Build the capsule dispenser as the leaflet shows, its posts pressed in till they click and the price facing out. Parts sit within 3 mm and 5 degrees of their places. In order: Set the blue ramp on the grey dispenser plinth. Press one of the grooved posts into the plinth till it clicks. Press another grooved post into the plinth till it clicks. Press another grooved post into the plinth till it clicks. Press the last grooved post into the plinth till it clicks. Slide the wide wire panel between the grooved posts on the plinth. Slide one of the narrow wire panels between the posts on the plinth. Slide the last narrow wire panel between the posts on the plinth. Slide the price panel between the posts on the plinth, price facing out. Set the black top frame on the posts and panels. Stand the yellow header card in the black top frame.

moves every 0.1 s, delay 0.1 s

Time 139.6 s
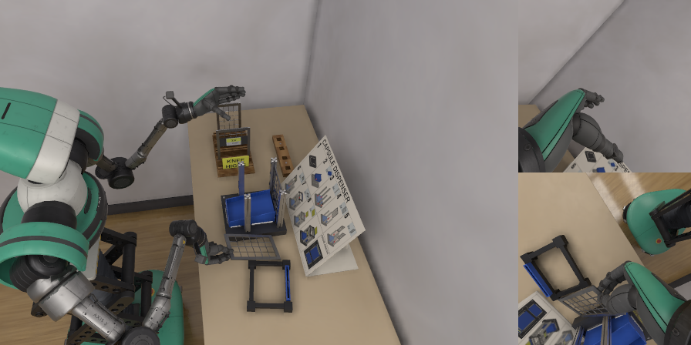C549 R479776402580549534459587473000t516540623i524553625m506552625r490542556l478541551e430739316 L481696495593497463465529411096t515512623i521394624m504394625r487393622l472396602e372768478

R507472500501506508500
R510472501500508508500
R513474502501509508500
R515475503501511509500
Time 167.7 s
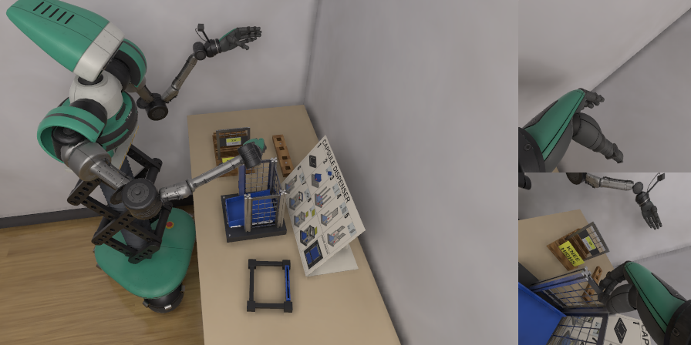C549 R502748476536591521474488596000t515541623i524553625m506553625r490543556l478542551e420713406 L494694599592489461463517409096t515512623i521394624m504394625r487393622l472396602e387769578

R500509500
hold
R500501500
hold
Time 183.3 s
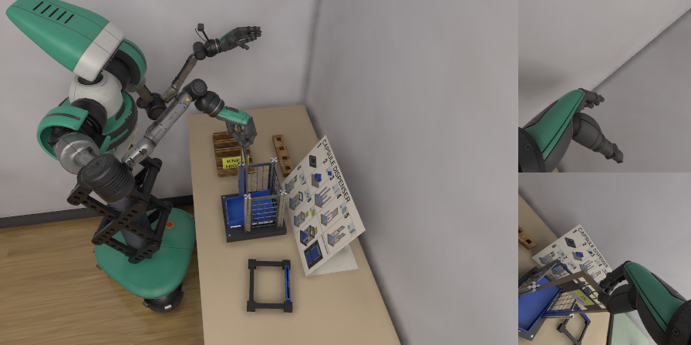C549 R490705455520593468597487521000t515541623i523553625m506553624r490543556l478542551e409679396 L494694599592489461463517409096t515512623i521394624m504394625r487393622l472396602e387769577

R499521501
R500527501
R500533500
R500536500
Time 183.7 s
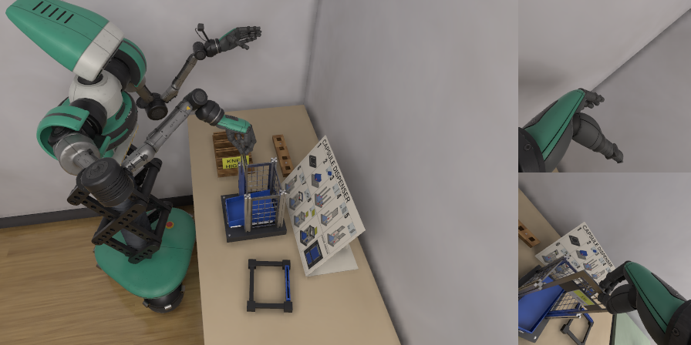C549 R490715455520593468597487521000t515541623i523553625m506553624r490543556l478542551e409683394 L494694599592489461463517409096t515512623i521394624m504394625r487393622l472396602e387768577

R500537500
R500537500e501512498
R500537500e501510498
R499537500
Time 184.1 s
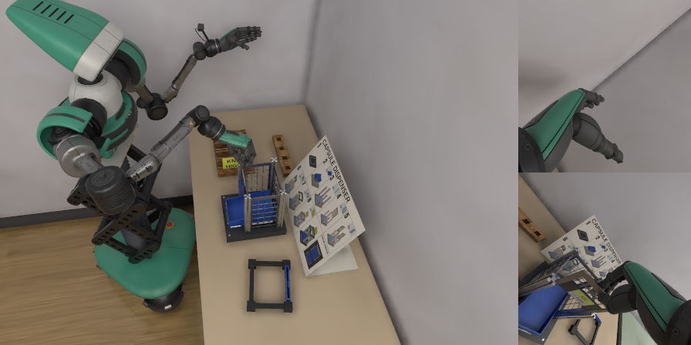C549 R490731455520593468597487521000t515541623i523553625m506553624r490543556l478542551e409688393 L494695599592490461463517409096t515512623i521394624m504394625r487393622l472396602e387769577

R500536500
R500535500
R500528500
R500520500
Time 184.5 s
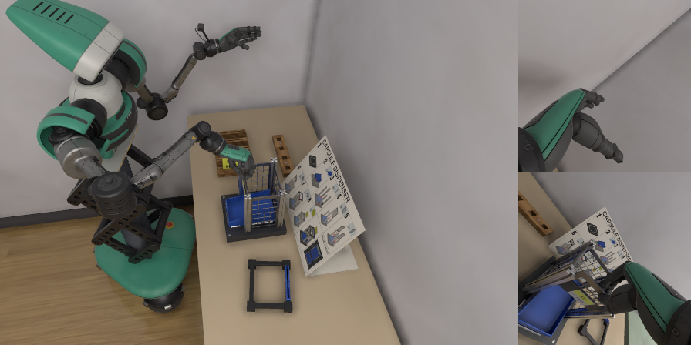C549 R490746455520593468597487521000t515541623i523553625m506553624r490543556l478542551e410694393 L494694599592489461463517409096t515512623i521394624m504394625r487393622l472396602e387769577

R500513500
R500509500
hold
R500501500
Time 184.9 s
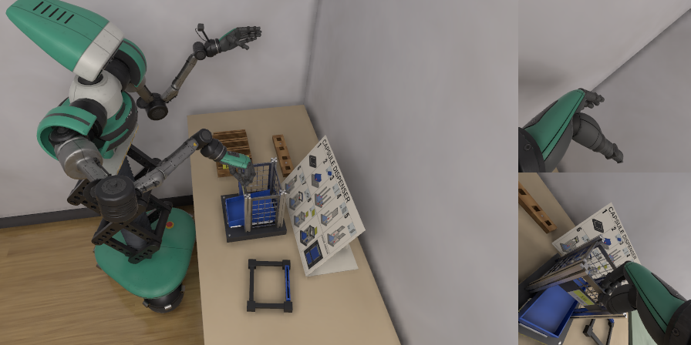C549 R490751455520593468597487521000t515541623i523553625m506553624r490543556l478542551e410696393 L494694599592489461463517409096t515512623i521394624m504394625r487393622l472396602e387769577

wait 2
R500500500t504527487i496483492m499487493
R500501500t500499500i500499500m500499500
Ri499501500m499501500
Rt499499500i499502500m499502500
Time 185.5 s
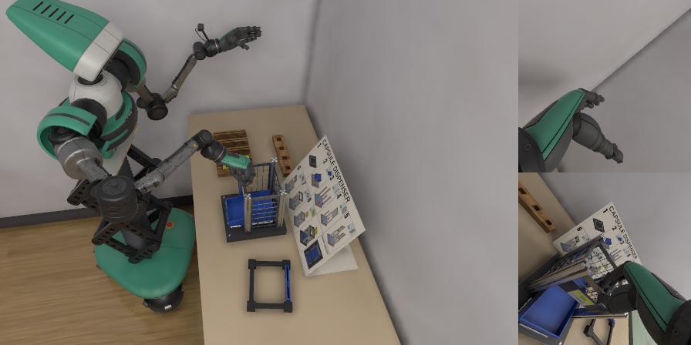C549 R490751455520593468597486521000t515539624i524553626m507554625r490543556l478542551e410696394 L494694599592489461463517409096t515512623i521394624m504394625r487393622l472396602e387769577

R500500500t500500499i499502499m499502499
R500499500t500499500i500503500m500502500
R500497500t500493500i500509500m500508500r500498504l501498502
R499494500t500492500i500507500l500499503
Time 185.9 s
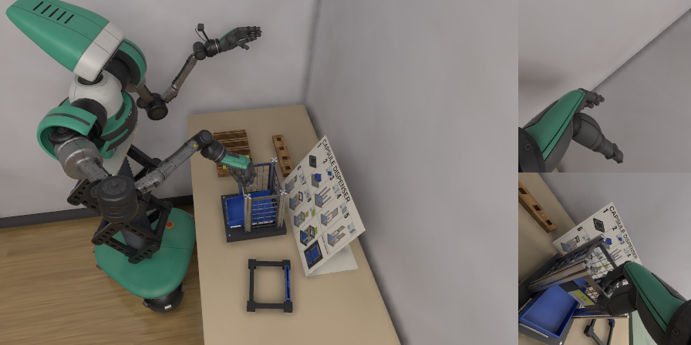C549 R490751455520593468597487521005t515537624i523557625m506557625r490543556l478542551e410696394 L494694599592489461463517409096t515512623i521394624m504394625r487393622l472396602e387769577

R499489500t500494501m500505501r500498507l501498506e499492500
R500485500l500500504
R500481500r500500504l500500502
R500480500r500500502l500500502
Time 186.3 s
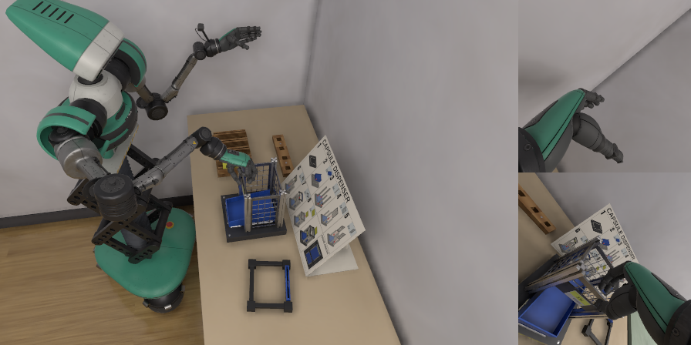C549 R490746455520593468597486521018t515530624i523563625m506564626r490540563l478540557e410693393 L494694599592489461463517409096t515512623i521394624m504394625r487393622l472396602e387768577

R500482500r500500502
R500486500
R499492500l500500501
Rr500500501
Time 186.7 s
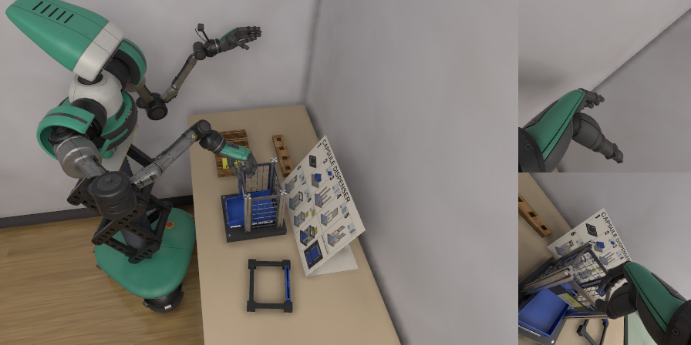C549 R490740455520593468597486521018t515530625i523563625m506563626r490541565l478540558e409691393 L494694599592489461463517409096t515512623i521394624m504394625r487393622l472396602e387768577

hold
Rl501499501
R501499500
R504491501500499498500
R508482502500498495500
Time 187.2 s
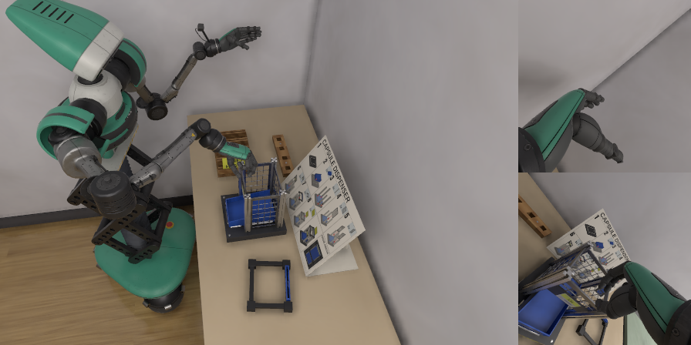C549 R490738455521592468597486522018t515530625i523563625m506563626r490540566l479539560e410691393 L494694599592489461463517409096t515512623i521394624m504394625r487393622l472396602e387768577

R512471503500498492500
R514466503500497490500e498489501
R512469503500497491500e499491501
R508478501499498494500e499493501
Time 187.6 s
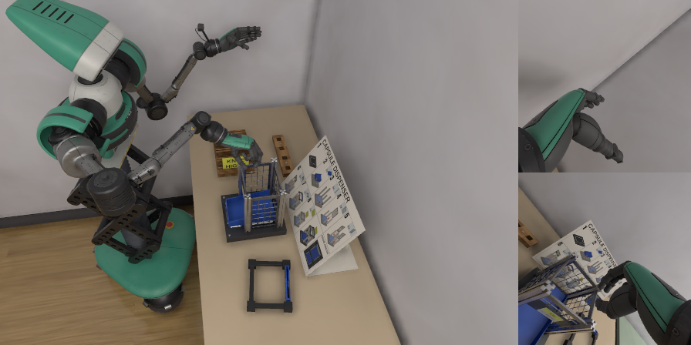C549 R496726456533589469593474525018t515530625i523563625m506563626r490540566l479539560e409687394 L494695599592489461463517409096t515512623i521394624m504394625r487393622l472396602e387769577

R504488500e500496501
R501496500500500499500
hold
hold
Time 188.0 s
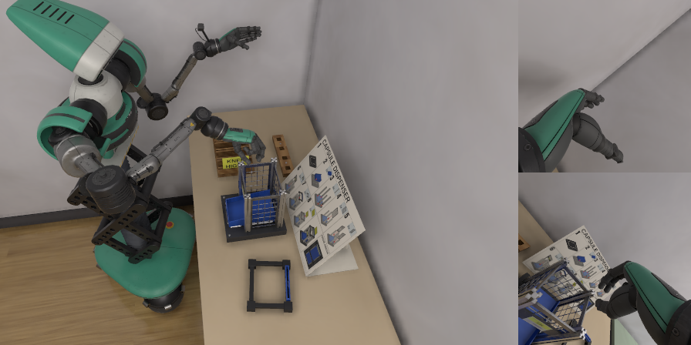C549 R497723456535588469592472526018t515530625i523563625m506563626r490540566l479539560e409686394 L494694599592489461463517409096t515512623i521394624m504394625r487393622l472396602e387769577

hold
R500500500
B503498500
B510493501
B519486502
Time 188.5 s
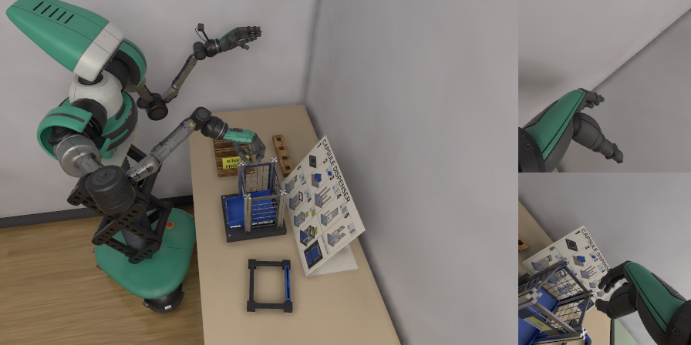C549 R498722456536588468592472526018t515530625i523563625m506563626r490540566l479539560e411686393 L494694598592489461463517409096t515512623i521394624m504394625r487393622l472396602e389769576

B524482503
B522483502
B513489501
hold
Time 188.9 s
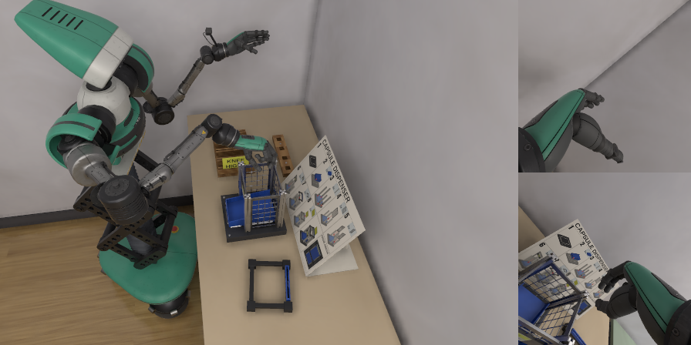C549 R508724447535589469593473526018t515530625i523563625m506563626r490540566l479539560e419686386 L504695590592490462464518409096t515512623i521394624m504394625r487393622l472396602e396769569

hold
hold
hold
hold
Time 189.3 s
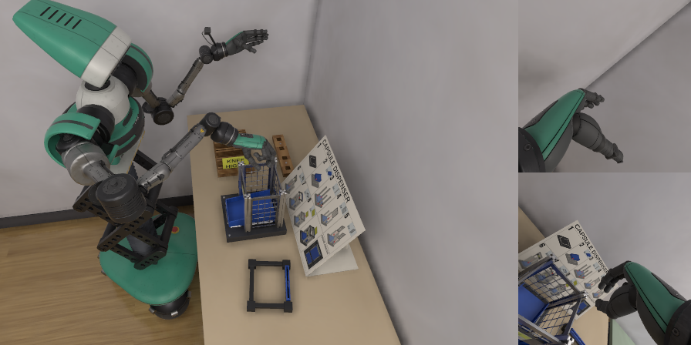C549 R505722450536588469592472527018t515530625i523563625m506563626r490540566l479539560e419686386 L501694593592489462464517408096t515512623i521394624m504394625r487393622l472396602e396769570

hold
hold
hold
hold
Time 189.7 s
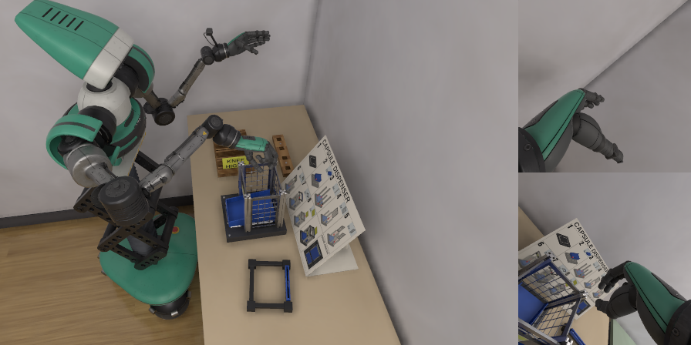C549 R507723449536588469592472526018t515530625i523563625m506563626r490540566l479539560e419686386 L502694591592490462464517408096t515512623i521394624m504394625r487393622l472396602e396769569

hold
R504506491499501501500t500497500i500503500m500503500
R508512481499502502500t500494500i500506500m500506500
R511519470498504504500t500495500
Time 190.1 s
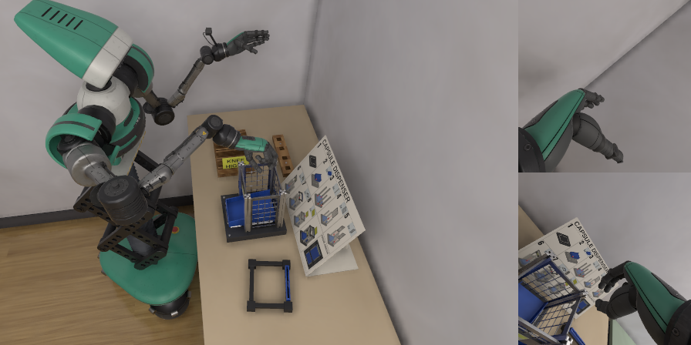C549 R508725445534588468593473526024t515527625i523566625m506566626r490540566l479539560e418687385 L502695591592489462464517408096t515512623i521394624m504394625r487393622l472396602e396769569

R513523463498506505500
R515525459497506505500
R516527457497506505500e497508496
R516527456497506505500e497505497
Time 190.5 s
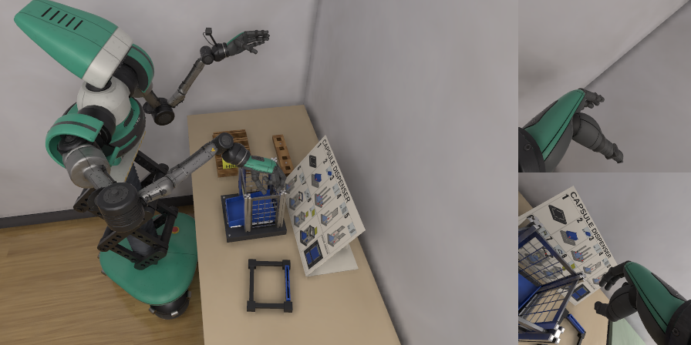C549 R513736429525589462596481519029t515525625i523569625m506569626r490540566l479539560e416691383 L502694591592489462464517408096t515512623i521394624m504394625r487393622l472396602e396769570

R516528456497506505500
R516526457497506505500
R516529457497506505500
R516527457497506505500
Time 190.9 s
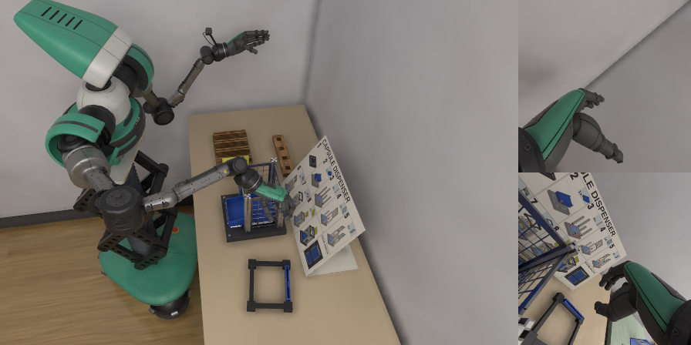C549 R519747410514589456599490511030t515525625i523569625m506569626r490540566l479539560e417694383 L502694591592489462464517408096t515512623i521394624m504394625r487393622l472396602e396768569

R516528457497506505500
R515531459497505504500e511509508
R514535463497505504500e511510510
R512541469497504503500e513514512
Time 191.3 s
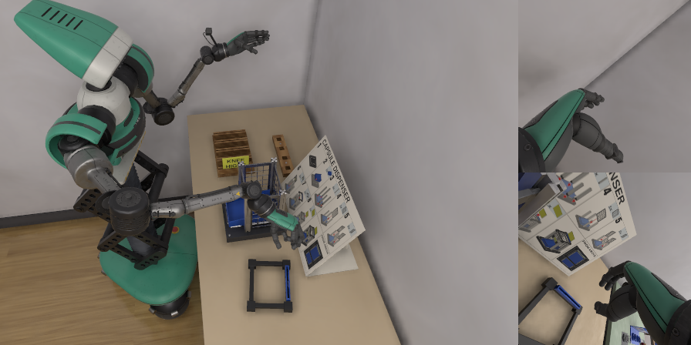C549 R525760393504588452600497503030t515525625i523569625m506569626r490540566l479539560e421699386 L502695591592490462464517408096t515512623i521394624m504394625r487393622l472396602e396769569

R510545476498503502500
R506548484499502501500
R503546491499501501500
R501538497
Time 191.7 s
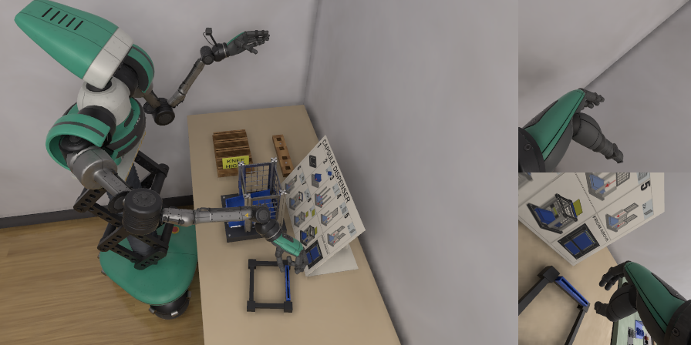C549 R528779385500587450600500500030t515525625i523569625m506569626r490540566l479539560e426707392 L502694591592490462464517408096t515512623i521394624m504394625r487393622l472396602e396769569

R501526500
R501513501
R500504500
hold
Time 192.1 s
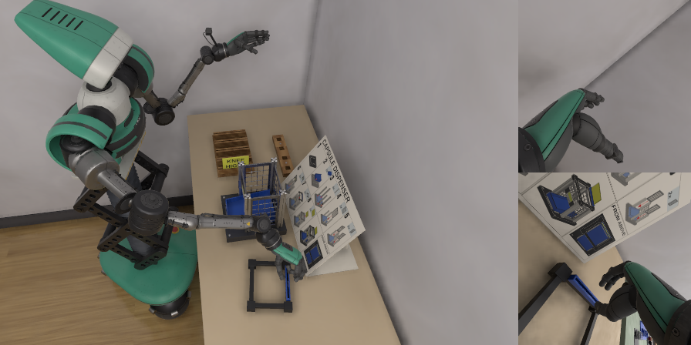C549 R528786385500587450600500500030t515525625i523569625m506569626r490540566l479539560e427711394 L502694591592489462464517408096t515512623i521394624m504394625r487393622l472396602e396769569

hold
R499510500
R499521501t500504500i500498500m500497500
R499526501t500507500i500496500m500494500e504510509
R500521500500500499500
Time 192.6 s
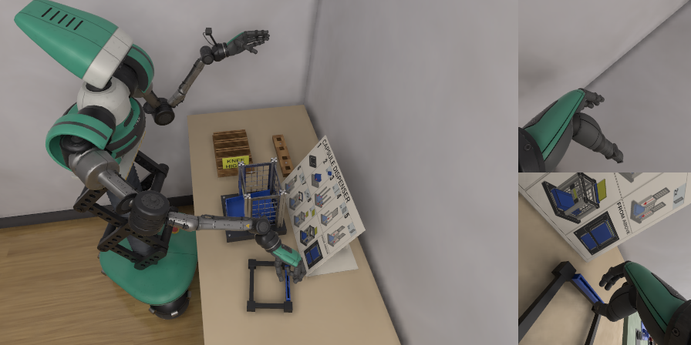C549 R528792385500587450600500500026t515526625i523568625m506568626r490540566l479539560e428714396 L502694591592489462464517408096t515512623i521394624m504394625r487393622l472396602e396769569

R500512500t500505500i500496501m500494500
R499505500t500505500i500496501m500494500
Rt500505500i500495500m500494500
Rt500505499i500493499m500494499
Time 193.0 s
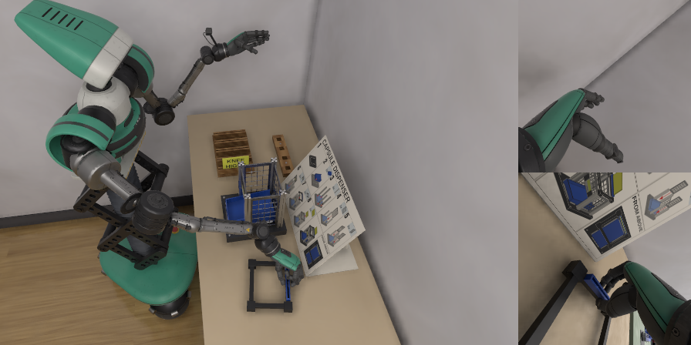C549 R528796385501586450600499500013t515533625i523563626m506560626r490540566l479539560e428715397 L502694591592489462464517408096t515512623i521394624m504394625r487393622l472396602e396769569

R500500500t500500499i500493499m500499499
Rt500502499i500499500m500498499
Rt503525491i498491496m499489495r500500498l500501499
Rt506544476i496481491m498479489r500500497l500500497
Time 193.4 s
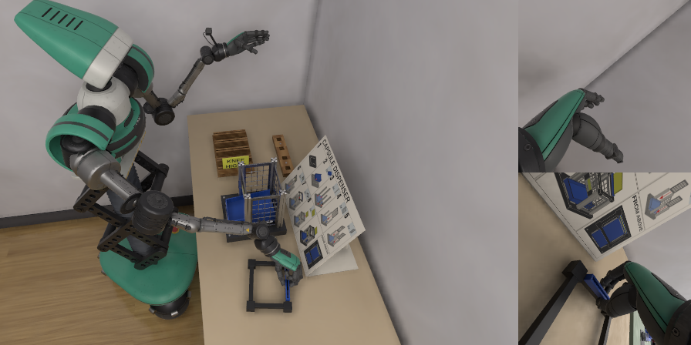C549 R528796385500586450600499500010t515533624i524559626m507558625r490540566l479539560e429715397 L502694591592489462464517408096t515512623i521394624m504394625r487393622l472396602e396769569

Rt510554461i495473485m498472482
Rt509552462i496472485r500500497l501500497
R500498500t509551463r500500497
R500490500l501501498
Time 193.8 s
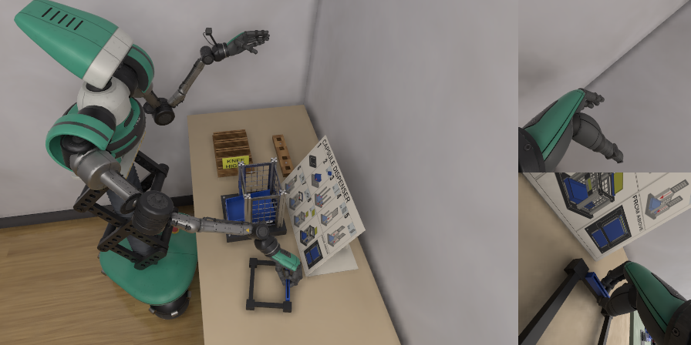C549 R528796385501587450600499500006t515537624i523559625m506558625r491540562l479539556e428715397 L502694591592489462464517408096t515512623i521394624m504394625r487393622l472396602e396769569

R500479500r500500497l500500498
R500465500
R500454501r499500497l500500498
R499447500e494474487
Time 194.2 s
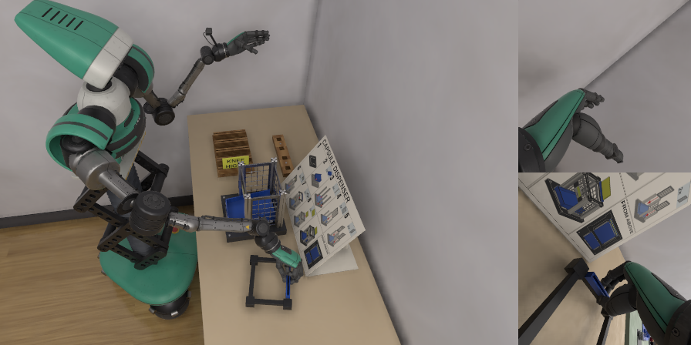C549 R528787385501586450600499500006t516537624i523559625m506557625r491540559l479539554e426709393 L502694591592489462464517408096t515512623i521394624m504394625r487393622l472396602e396769569

R499444500e494472489
R500443500m498474483r500501498l500501499
R500444501
R500444502
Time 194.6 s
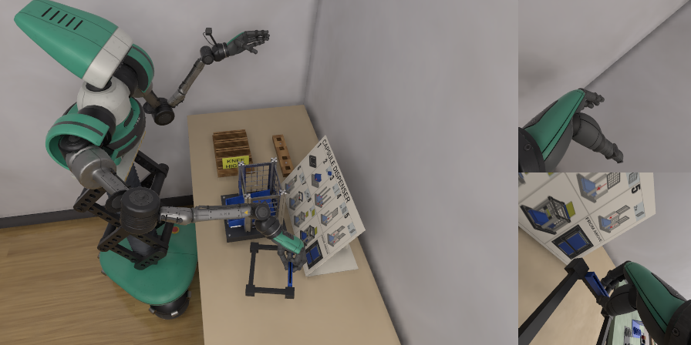C549 R528764385501586450600499500006t516537624i523559625m506557625r490541557l478540552e423699388 L502694591592489462464517408096t515512623i521394624m504394625r487393622l472396602e396769569

R499444505r500502499l500501499
R498445511500499501500e498477500
R497448519
R497454530499498501500
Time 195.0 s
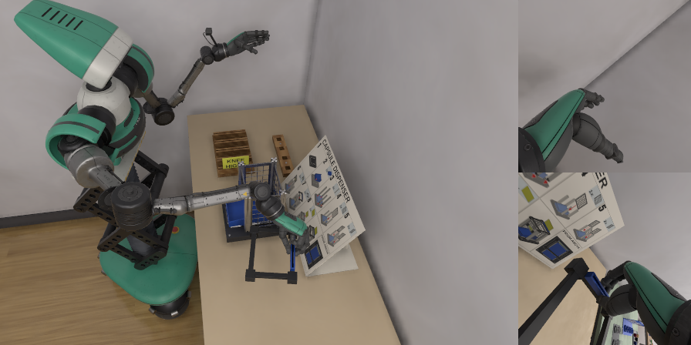C549 R527741388501587450600499501006t516537624i523559625m507557625r490543556l478541551e422691388 L502695591592489462464517408096t515512623i521394624m504394625r487393622l472396602e396769569

R496461538499497502500
R495471545500497502500
R494480550500497502500
R494489554500496502500e511490516
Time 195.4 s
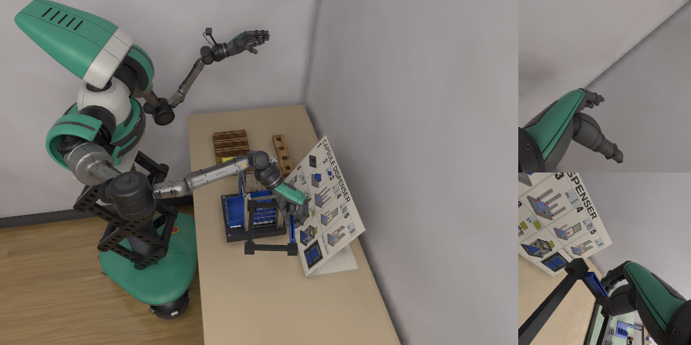C549 R526727404501586450600501504006t516537624i523559625m507557625r490543556l478541551e425686392 L502694591592489462464517408096t515512623i521394624m504394625r487393622l472396602e396769569

R493494555500496502500e514491519
R493498556500496502500t507551463e514491521
R494499555500496502500
R493500555500496502500
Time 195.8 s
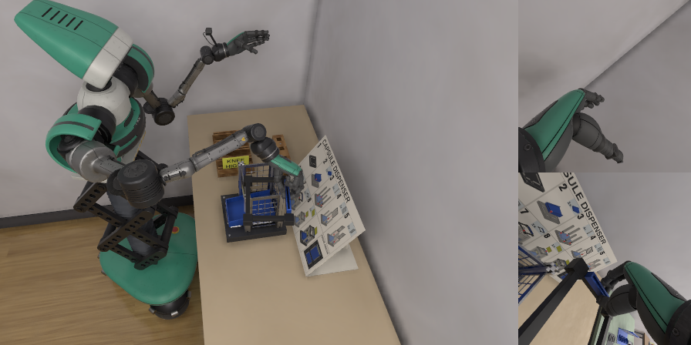C549 R523725427502586449599503510006t516537624i523559625m507557625r490543556l478541551e430682400 L502694591592489462464517408096t515512623i521394624m504394625r487393622l472396602e396769569

R493500555500497502500
R494500554500497502500
R494501551500496502500e513496529
R495507542500497502500
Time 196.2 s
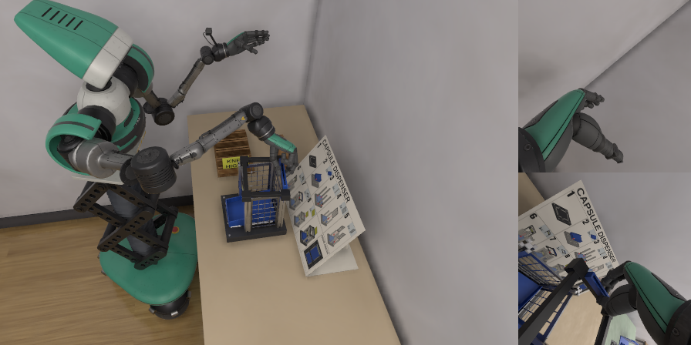C549 R521725450502586449599506515006t516537624i523559625m507557625r490543556l478541551e436681411 L502694591592490462464517408096t515512623i521394624m504394625r487393622l472396602e396769569

R496513530500498501500
R498518516
R499517506
R500511500
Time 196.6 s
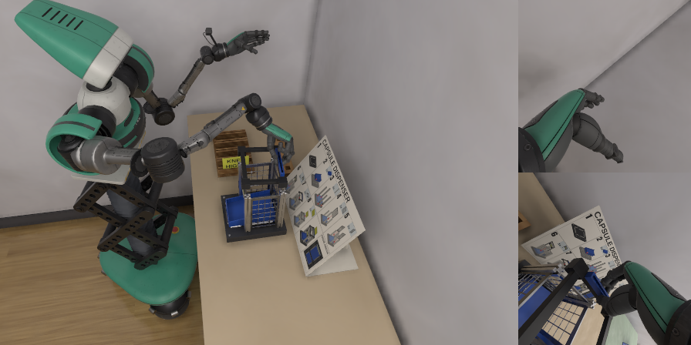C549 R520731461503586449598507517006t516537624i523559625m507557625r490543556l478541551e439684416 L502695592592489462464517408096t515512623i521394624m504394625r487393622l472396602e396769569

hold
hold
Rt506551464
hold
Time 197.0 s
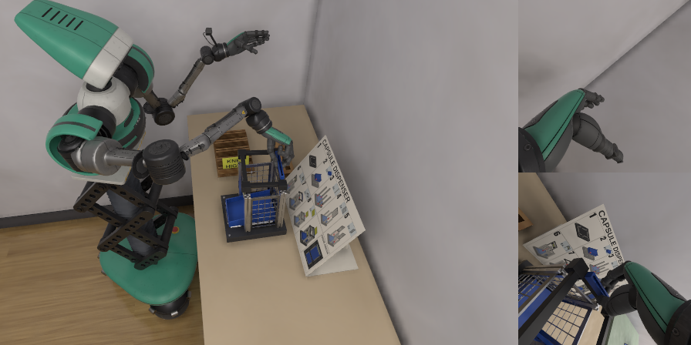C549 R520733461503586449598507517006t516537624i523559625m507557625r490543556l478541551e439684416 L502694591592489462464517408096t515512623i521394624m504394625r487393622l472396602e396769569

hold
hold
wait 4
R499503500500498501500
R499507499501497501500
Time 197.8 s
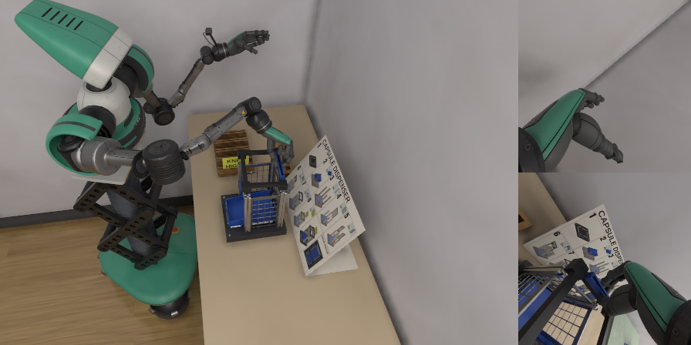C549 R520733461503586449598507518006t515537624i523558625m507557625r490543556l478541551e439684416 L502694591592489462464517408096t515512623i521394624m504394625r487393622l472396602e396769569

R500509499501496501500
R500508499501497500500
R500505500501498500500
hold
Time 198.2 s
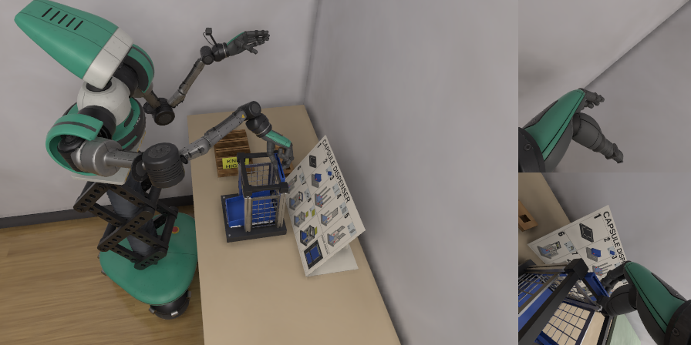C549 R520736460504587451597508522006t515537624i523558625m507557625r490543556l478541551e438686414 L502694591592489462464517408096t515512623i521394624m504394625r487393622l472396602e396769569

hold
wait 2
R500501501
R500502501
R500504501500500501500
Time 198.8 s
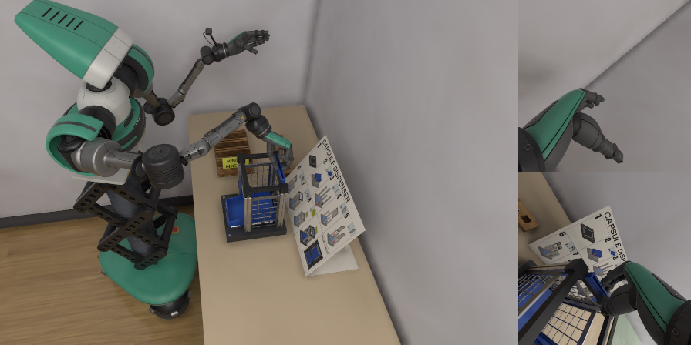C549 R520737460505587451597508523006t515537624i523558625m507557625r490543556l478541551e438686414 L502694591592489462464517408096t515512623i521394624m504394625r487393622l472396602e396769569

R500504500
R500505500
R499504500500500499500
R499504500
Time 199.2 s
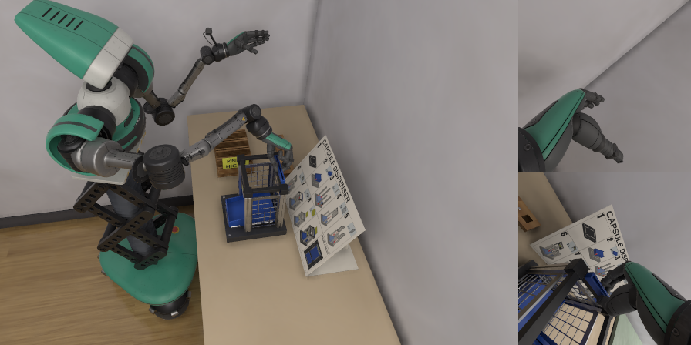C549 R520739461504587451597508523006t515537624i523558625m507557625r490543556l478541551e439687414 L502694591592489462464517408096t515512623i521394624m504394625r487393622l472396602e396769569

R499503500500500499500
R499502500500500499500t505551464m497474484
R499501500500500498500
R499501500501500498500
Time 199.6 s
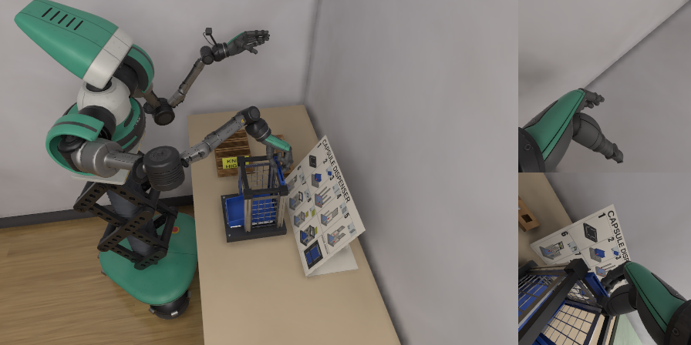C549 R520740461506587451597506523006t515537624i523558625m507557625r490543556l478541551e438688413 L502694591592489462464517408096t515512623i521394624m504394625r487393622l472396602e396769569

R499501500501500498500
R499501500
R499501500500500499500
hold
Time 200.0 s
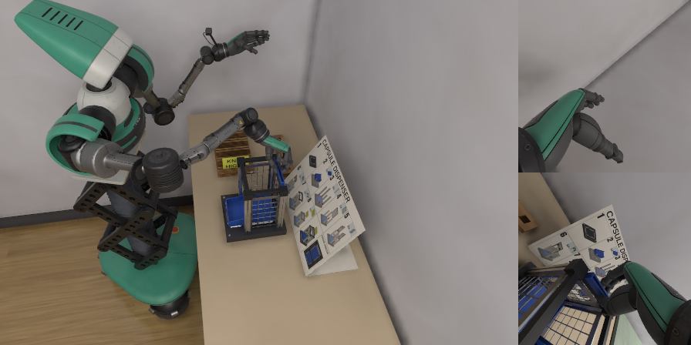C549 R520741461508587452597503523006t515537624i523558625m507557625r490543556l478541551e438688412 L502694591592489462464517408096t515512623i521394624m504394625r487393622l472396602e396769569

hold
hold
R500500500500500500500
R499500500500500499500e499497499
Re499497499
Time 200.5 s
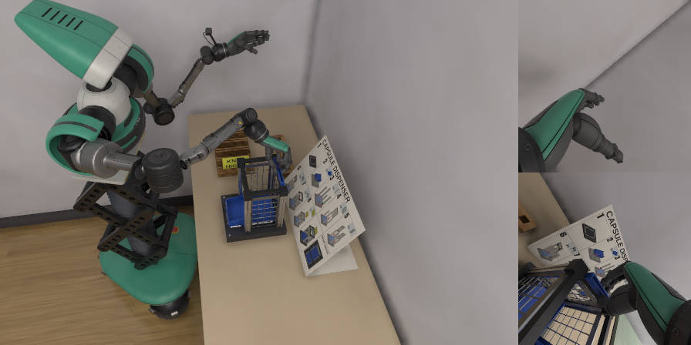C549 R520741461509587452597502522006t515537624i523558625m507557625r490543556l478541551e438688412 L502694591592489462464517408096t515512623i521394624m504394625r487393622l472396602e396769569

R499501499500500499500
hold
hold
hold
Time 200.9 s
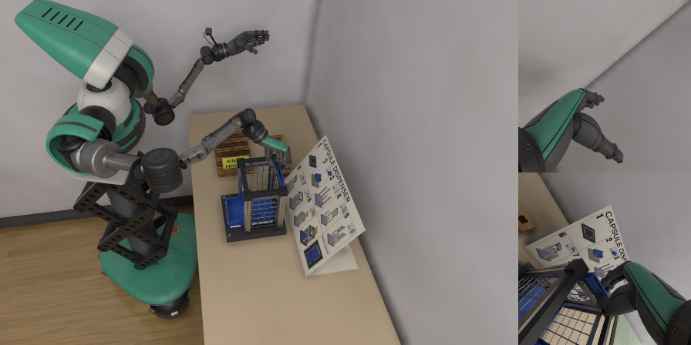C549 R519741460510587452597501522006t515537624i523558625m507557625r490543556l478541551e438687412 L502694591592489462464517408096t515512623i521394624m504394625r487393622l472396602e396769570

R500501500500500500500t501529486i498485494m498486493
R500502500t501500500i500499500m500499500
Rt500499500i500501500m501501500
Rt500499500i500502500m501502500
R500501499t500499500i500502500m500502500
